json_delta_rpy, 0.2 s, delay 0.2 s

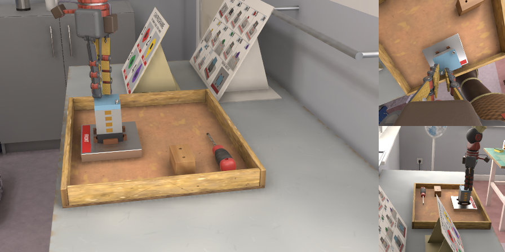R 472 211 138, 0 0 -100, -24 -97 0, 15. Base. Camera 616 -842 494, 5 92 -40, 100 -5 0

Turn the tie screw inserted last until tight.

{"arm": {"position": {"x": -1.8, "y": 2.2, "z": -0.7}, "rotation": {"roll": 0.0, "pitch": 0.0, "yaw": 25.1}}}
